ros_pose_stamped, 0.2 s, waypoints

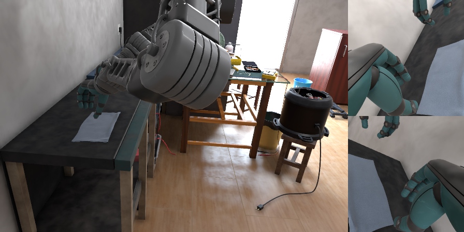R 313 -119 741, 28 12 -95, 60 75 27, 38, tips 15 21 124, 21 73 126, 4 73 125, -12 74 121. L 310 111 744, 28 -13 -95, -61 74 -28, 37, tips 15 -21 124, 21 -73 125, 4 -73 125, -13 -73 122. Base. Camera 57 886 1097, -1 -91 -42, -100 -2 6
right_pose: {position: {x: 0.3134, y: -0.1194, z: 0.7414}, orientation: {x: 0.339, y: 0.928, z: 0.106, w: 0.113}}
right_gripper: {position: 0.0375}
right_thumb: {thumb_x: 0.0149, thumb_y: 0.0205, thumb_z: 0.1242}
right_index: {index_x: 0.0213, index_y: 0.0732, index_z: 0.1259}
right_middle: {middle_x: 0.0038, middle_y: 0.0728, middle_z: 0.1252}
right_ring: {ring_x: -0.0124, ring_y: 0.0739, ring_z: 0.1213}
left_pose: {position: {x: 0.3095, y: 0.1107, z: 0.7443}, orientation: {x: -0.342, y: 0.927, z: -0.111, w: 0.111}}
left_gripper: {position: 0.0372}
left_thumb: {thumb_x: 0.0148, thumb_y: -0.0209, thumb_z: 0.1244}
left_index: {index_x: 0.0210, index_y: -0.0730, index_z: 0.1253}
left_middle: {middle_x: 0.0036, middle_y: -0.0732, middle_z: 0.1255}
left_ring: {ring_x: -0.0127, ring_y: -0.0734, ring_z: 0.1216}
base: {forward: 0.0000, left: 0.0000, turn_left: 0.000}

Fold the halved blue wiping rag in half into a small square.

right_pose: {position: {x: 0.3468, y: -0.1231, z: 0.7491}, orientation: {x: 0.182, y: 0.980, z: 0.058, w: 0.060}}
right_gripper: {position: 0.0377}
right_thumb: {thumb_x: 0.0149, thumb_y: 0.0203, thumb_z: 0.1243}
right_middle: {middle_x: 0.0038, middle_y: 0.0734, middle_z: 0.1248}
right_ring: {ring_x: -0.0125, ring_y: 0.0730, ring_z: 0.1219}
left_pose: {position: {x: 0.3452, y: 0.1132, z: 0.7513}, orientation: {x: -0.187, y: 0.978, z: -0.062, w: 0.061}}
left_gripper: {position: 0.0370}
left_thumb: {thumb_x: 0.0148, thumb_y: -0.0211, thumb_z: 0.1244}
left_index: {index_x: 0.0210, index_y: -0.0729, index_z: 0.1253}
left_middle: {middle_x: 0.0036, middle_y: -0.0734, middle_z: 0.1255}
left_ring: {ring_x: -0.0126, ring_y: -0.0741, ring_z: 0.1212}
base: {forward: 0.0001, left: -0.0003, turn_left: 0.001}
